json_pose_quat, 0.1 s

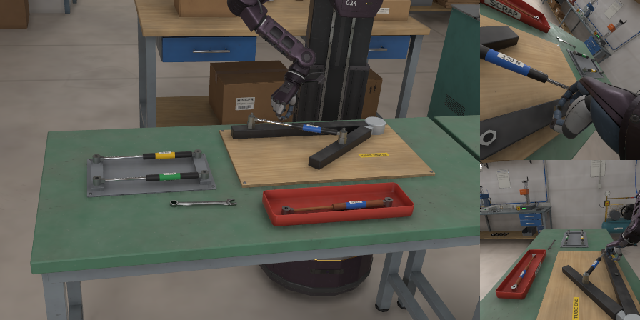R 412 -270 51, 0 0 -100, 72 -69 0, 3, tips 15 27 90, 15 49 91, 5 37 54, -8 34 49, -18 34 44. Base. Camera 2119 -576 843, -87 9 -48, 7 100 6
{"arm": {"position": [0.412, -0.270, 0.051], "rotation": [0.000, -0.920, -0.393, 0.000], "gripper": 0.003, "thumb": [0.015, 0.027, 0.090], "index": [0.015, 0.049, 0.091], "middle": [0.005, 0.037, 0.054], "ring": [-0.008, 0.034, 0.049], "little": [-0.018, 0.034, 0.044]}, "base": [0.000, 0.000, 0.000]}

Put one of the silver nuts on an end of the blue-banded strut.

{"arm": {"position": [0.415, -0.286, 0.087], "rotation": [0.001, -0.898, -0.441, 0.000], "gripper": 0.001, "thumb": [0.016, 0.035, 0.087], "index": [0.017, 0.041, 0.088], "middle": [0.005, 0.038, 0.053], "ring": [-0.008, 0.035, 0.047], "little": [-0.018, 0.034, 0.043]}}
